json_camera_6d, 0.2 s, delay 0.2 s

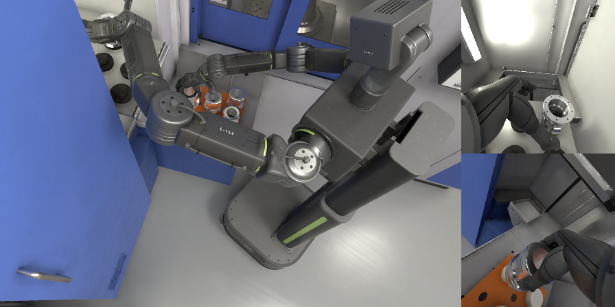R -165 -238 1319, -11 40 91, -99 -11 -7, 69, tips 14 -1 105, 17 84 106, 3 77 107, -11 79 102, -23 79 90. L -366 -382 991, -13 -34 93, 99 -10 10, 81, tips 13 15 100, 18 -94 102, 3 -95 103, -10 -95 99, -23 -93 82. Base. Camera 1872, 11 -40 -91
{"right": {"position": [-0.165, -0.238, 1.319], "rotation": [-0.070, 0.909, -0.410, -0.991, -0.110, -0.074], "gripper": 0.069, "thumb": [0.014, -0.001, 0.105], "index": [0.017, 0.084, 0.106], "middle": [0.003, 0.077, 0.107], "ring": [-0.011, 0.079, 0.102], "little": [-0.023, 0.079, 0.090]}, "left": {"position": [-0.366, -0.382, 0.991], "rotation": [-0.061, -0.935, -0.349, 0.990, -0.101, 0.100], "gripper": 0.081, "thumb": [0.013, 0.015, 0.100], "index": [0.018, -0.094, 0.102], "middle": [0.003, -0.095, 0.103], "ring": [-0.010, -0.095, 0.099], "little": [-0.023, -0.093, 0.082]}, "base": [0.000, 0.000, 0.000]}

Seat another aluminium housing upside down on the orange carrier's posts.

{"right": {"position": [-0.166, -0.236, 1.323], "rotation": [-0.071, 0.912, -0.403, -0.991, -0.110, -0.075], "gripper": 0.054, "thumb": [0.015, 0.042, 0.101], "index": [0.015, 0.057, 0.108], "middle": [0.005, 0.061, 0.104], "ring": [-0.010, 0.079, 0.102], "little": [-0.024, 0.080, 0.089]}, "left": {"position": [-0.374, -0.386, 0.990], "rotation": [-0.010, -0.946, -0.325, 0.987, -0.061, 0.147], "gripper": 0.081, "thumb": [0.013, 0.016, 0.101], "index": [0.018, -0.094, 0.102], "middle": [0.003, -0.095, 0.103], "ring": [-0.010, -0.094, 0.100], "little": [-0.024, -0.093, 0.083]}, "base": [0.000, 0.000, 0.000]}
